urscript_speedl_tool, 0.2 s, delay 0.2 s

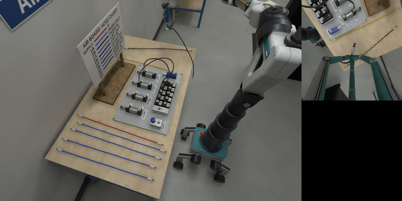R 129 687 1068, 1 100 0, -26 1 96, 0, tips 0 -9 200, 4 3 200, -2 3 200. Base. Camera 1841, 0 83 56, 100 1 0

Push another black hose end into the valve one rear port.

speedl(in_tool([0.092, 0.060, 0.129, 0.00, 0.00, 0.00]), a=5)
rq_move(183)
set_thumb([0.000, 0.000, 0.000])
set_index([0.000, 0.000, 0.000])
set_middle([0.000, 0.000, 0.000])
set_base([0.000, 0.000, 0.00])
